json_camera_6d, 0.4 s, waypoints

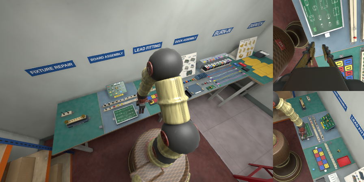R 43 191 926, -1 61 79, -13 -79 60, 29. Base. Camera 1742, 0 -61 -79
{"arm": {"position": [0.043, 0.191, 0.926], "rotation": [-0.991, 0.103, -0.087, -0.134, -0.786, 0.604], "gripper": 0.029}, "base": [0.000, 0.000, 0.000]}

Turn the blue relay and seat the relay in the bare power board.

{"arm": {"position": [0.155, 0.159, 0.952], "rotation": [-0.949, -0.251, 0.194, 0.317, -0.748, 0.583], "gripper": 0.029}, "base": [0.000, 0.000, 0.000]}
